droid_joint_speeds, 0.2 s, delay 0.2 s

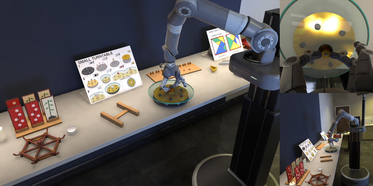R joints 31 61 -35 110 52 36 54, 278 -430 78, -6 -2 -100, -99 -14 6, 22, tips 0 -25 158, 30 95 176, 0 20 160, -30 99 175. Torso joints 949. Base. Camera 1101 822 972, -36 -77 -53, -89 45 -4

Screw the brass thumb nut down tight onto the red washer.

[-0.09, 0.08, -0.14, -0.03, 0.07, 0.18, 0.53, 0.95, 0.000, 0.000, 0.000, 0.000, 0.000, 0.000, 0.000, 0.000, 0.000, 0.000, 0.000, 0.000, 0.000, 0.000, 0.000, 0.00]
